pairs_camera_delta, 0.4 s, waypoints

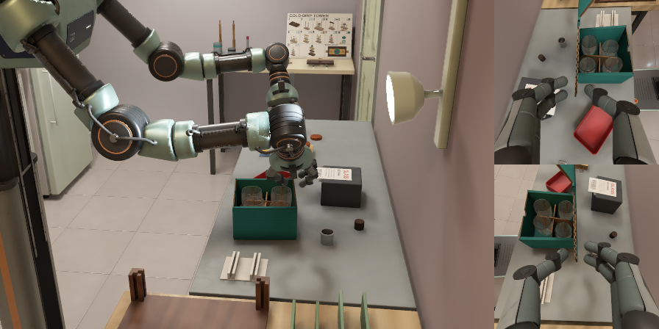R 105 34 1237, 13 44 89, 99 -14 -7, 23, tips 0 -21 146, 12 20 146, -12 18 147. L 110 -84 1510, 10 95 -29, -99 13 9, 25, tips 0 20 145, 12 -21 146, -12 -21 146. Base. Camera 1521, -1 -92 -40

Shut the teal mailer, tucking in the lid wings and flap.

R: position x=+2 y=+6 z=+12 rotation rx=-0.1 ry=+0.2 rz=-0.1 grip=-16 thumb thumb_x=+0 thumb_y=+8 thumb_z=+0 index index_x=+0 index_y=-8 index_z=+0 middle middle_x=+0 middle_y=-9 middle_z=-1 | L: position x=+1 y=+12 z=-4 rotation rx=+0.0 ry=-0.3 rz=-0.8 grip=-13 thumb thumb_x=+0 thumb_y=-8 thumb_z=+0 index index_x=+0 index_y=+6 index_z=+0 middle middle_x=+0 middle_y=+6 middle_z=+0 | base forward=-1 left=+0 turn_left=+0.0
